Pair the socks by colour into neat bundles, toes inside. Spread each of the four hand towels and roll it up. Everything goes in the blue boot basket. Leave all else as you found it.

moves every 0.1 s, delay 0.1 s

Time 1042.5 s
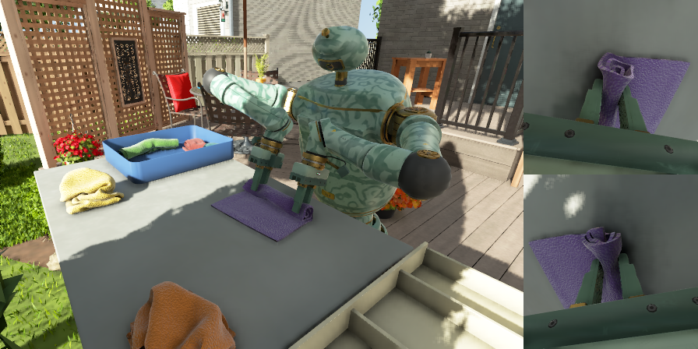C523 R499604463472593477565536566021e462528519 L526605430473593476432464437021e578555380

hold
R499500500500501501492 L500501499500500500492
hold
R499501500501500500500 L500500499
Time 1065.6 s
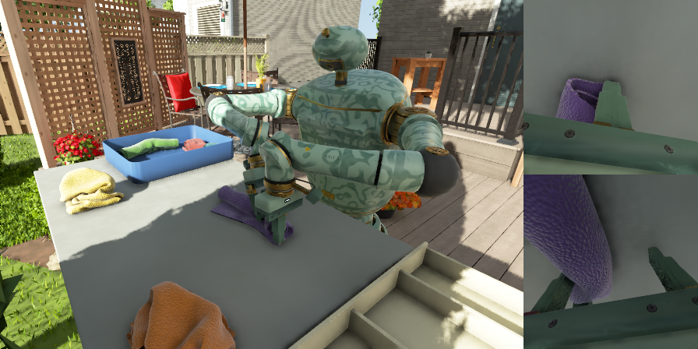C523 R511602424525592469573504569094e465546506 L510607399501600499426500432000e580553379

R491483503501499502500 L501483500501500501500
R490484504502499503493 L501483500501500501520
R486485509504499506500 L501483503499501502500
R482486514505499509493 L502482507497503504531
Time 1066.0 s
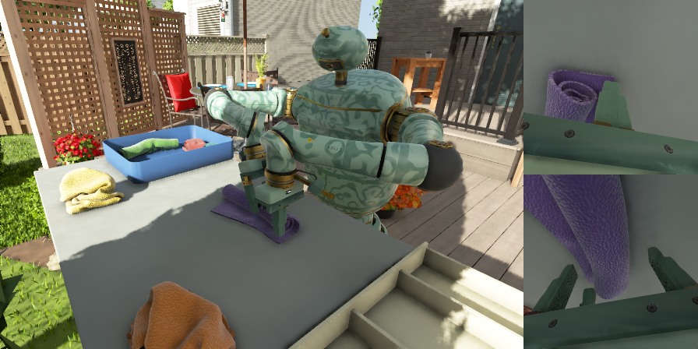C523 R506595426522593471572505569087e465540508 L510600399500600500426500432020e581549379

R482485516506499510500 L502481509496504504500
R482486516506499511495 L502483509496503504504
R483493515504499510500 L501491510497503504500
R485499514502499509494 L500497512497503504505
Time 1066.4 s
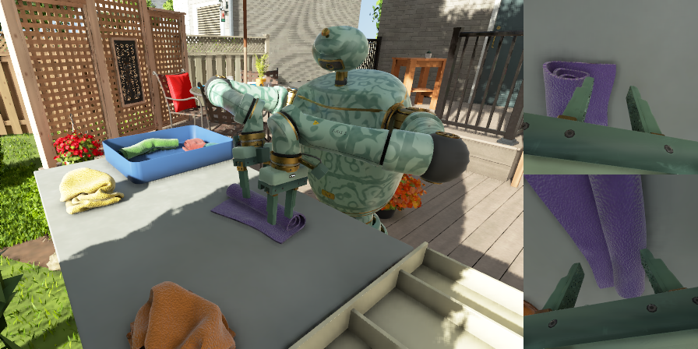C523 R498590432507597479570510571075e465531511 L511593403493600494423491436044e583545378

R487502514502498508500 L500499514497502503500
R488502514502498508495 L500499514497502503504
R488501514502498508500 L500500513498502504500
R488501514502498508494 L500500513498502504505
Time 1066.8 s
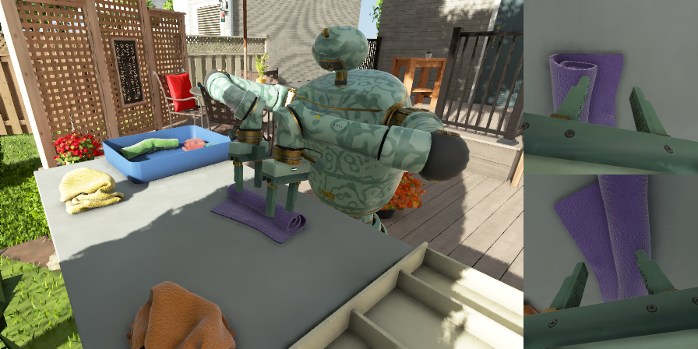C523 R492591438496598481566517573064e465527514 L511592408487599490422484440053e582545378

R487501513501498508500 L500500513497502504500
R488502513501499507500 L500500512497502503500
R493501508 L500499508499502502500
R498500503501500502500
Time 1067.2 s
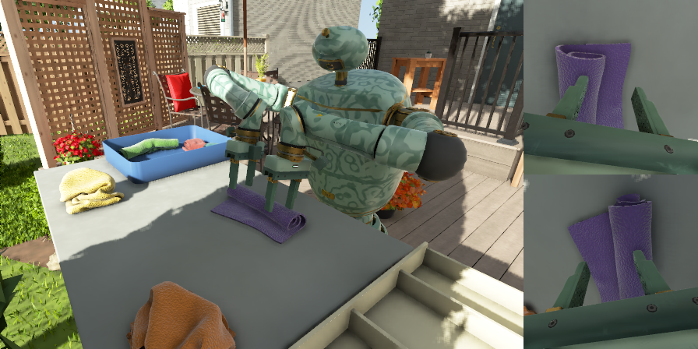C523 R487592444486597483562522575058e464525518 L511592414482597487421478443058e581545379

L501500500500500500500
R501499500500500500500
R501500501 L501500501
R503504505499502501500 L505504505500498501500
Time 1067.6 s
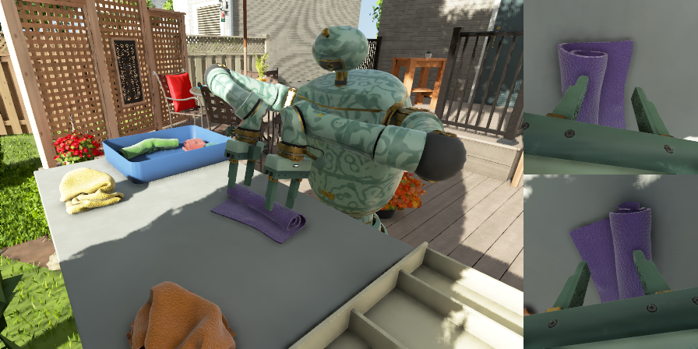C523 R487592444485597483562523575058e464525518 L511593414482597487421477443058e581545379

R506508509498504503497 L510508509500496501503
R507509511498504503500 L513510511499495501500
R507510511498504503500 L513510511499495501504
R507510511498504503500 L512510511499496501500
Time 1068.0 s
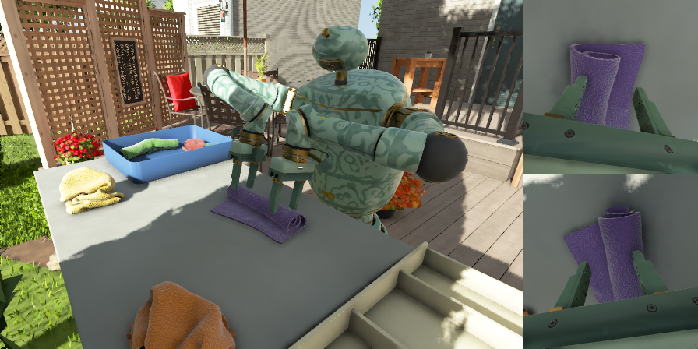C523 R489595448480596482565527571055e463526518 L515596417481597485425475439062e582546378

R506510511498504503500 L511511510500496501500
R504511507e501500498 L507512507
R502512502500501501497e501504495 L503512502
R501513500e499507496 L501513500500500500500
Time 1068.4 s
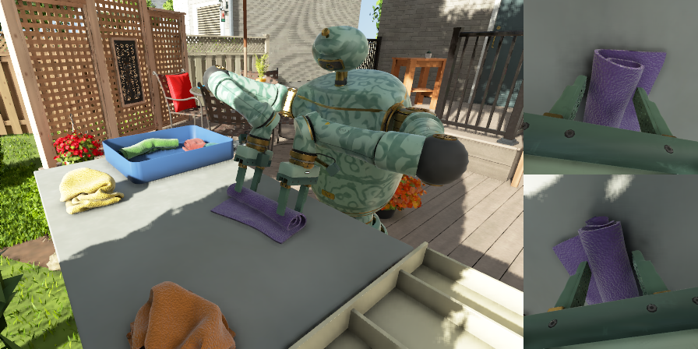C523 R491600451476595480567531567054e463527518 L519601421480597484428474436062e582548378

R500512501500500500495e498508498 L500512500499500501493
R500507500499500501500e499503499 L499507500
R499502499498500502495 L499502499499500501492
R498501499498500502500 L498501498498500502500
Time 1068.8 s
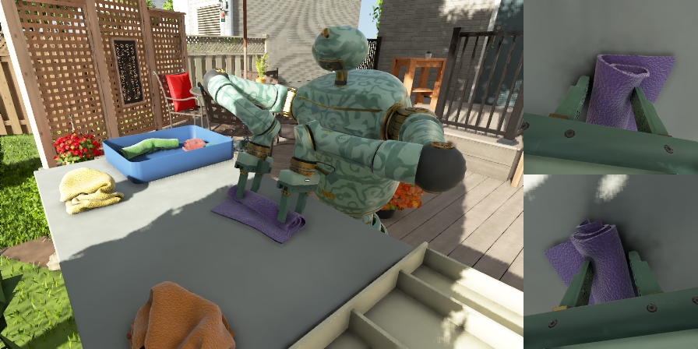C523 R491604451475594479567533567042e463528517 L518605420479596483428473436048e582551378

R498501499499500502492 L498501498498500502491
R498500499499500502500 L498501498498500502500
R498500499499500502496 L498501498499500502494
R498500499499500502500 L497501498499500502500
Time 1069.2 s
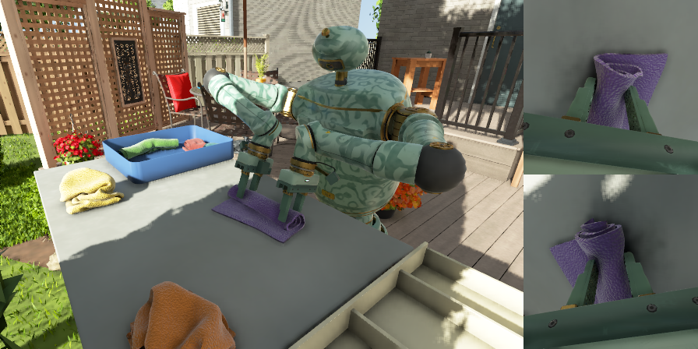C523 R490604450471593477566537566032e463528517 L517605420475595480430468437035e582551378

R499500499499500501493 L498500498499500501493
R498500499499500501500 L498500498
R498500499499500501494 L498501498499500501492
R498500499499500501500 L498501497
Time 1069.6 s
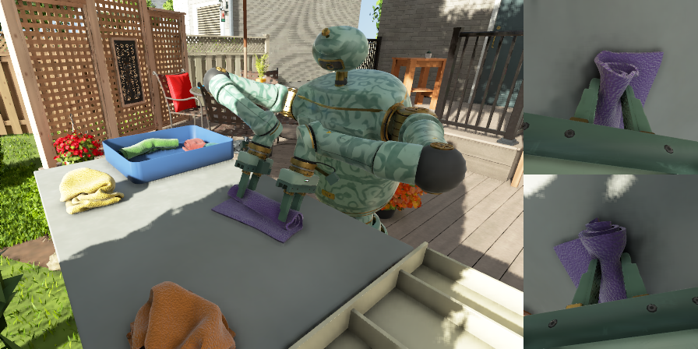C523 R489604450470592475565539565023e463528517 L516604419473594478430466437023e582551378

R498500499 L498501498499500501500
R499501499500500501500 L499501498
L500501499
L500501499500500500496
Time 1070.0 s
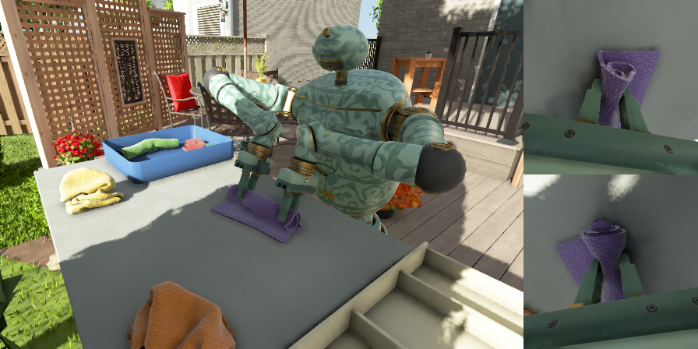C523 R489603450469591474564540565023e464527516 L516604418472593477431464438023e582551378

R499500500500500500492 L500501499500500499492
L500501499
hold
L500501499500500500500
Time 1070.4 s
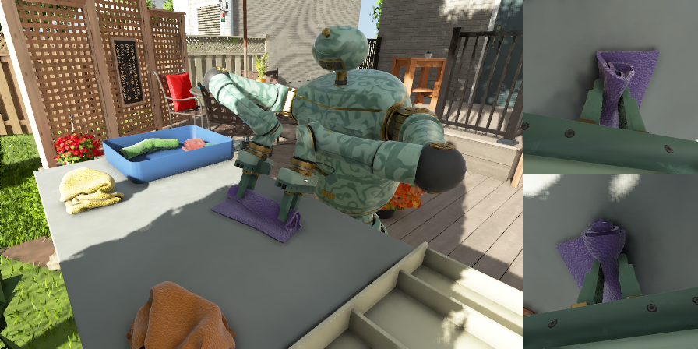C523 R489603450469591474564540565019e464527516 L515604418472593477431464438019e582551378

R499501500500500500491 L500501499500500500490
L500501499500500500490
R499501500
hold
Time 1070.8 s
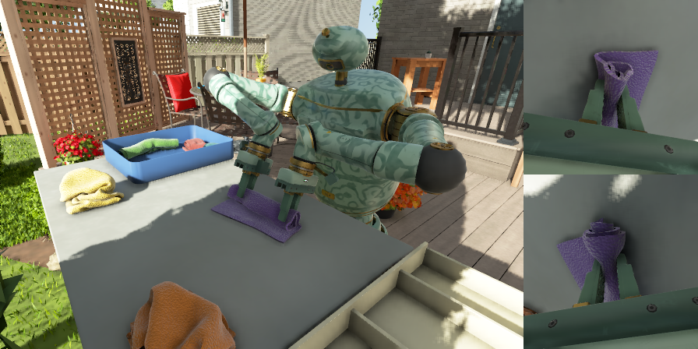C523 R488603449469591474564541565017e464527517 L515604418472593477431464438017e582551378

hold
R503500502504500496500 L504500503503500496500
R507499505507500492500 L507499506507500492500
R509499507508501490500 L509498507508501490500
R509498507509501490500 L510497507508501490500
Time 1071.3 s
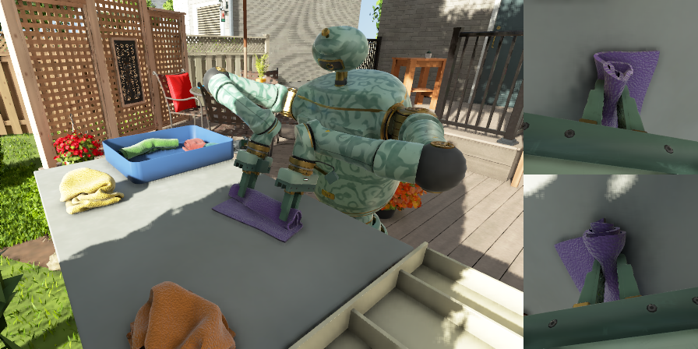C523 R490603451475595480567532567016e463528517 L517604419479596483428473436017e582550378

R508496507510500489500 L509495507509500489500
R507495506510500488500 L508494506509500488500
R506493506510500487500 L508492506509500488500
R506492505510500488500 L508492506509500488500
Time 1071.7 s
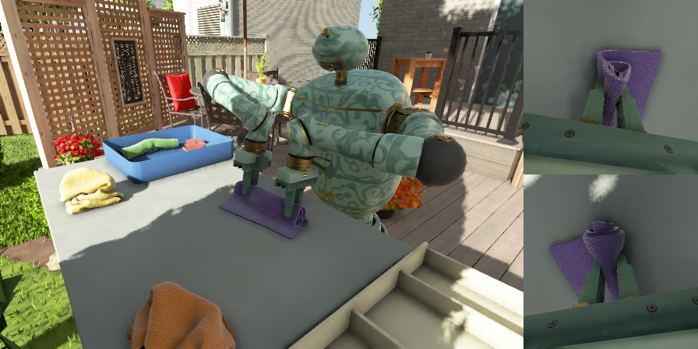C523 R493601453492599494571510570016e463529517 L521601422495600495425493434017e581546379

R507492505509500488500 L507492506510500489500
R507492505509500488500 L507492505510500489500e495499502
R505495504510500488500 L505494503509500489500
R503498502510500488500 L503498502509500488500
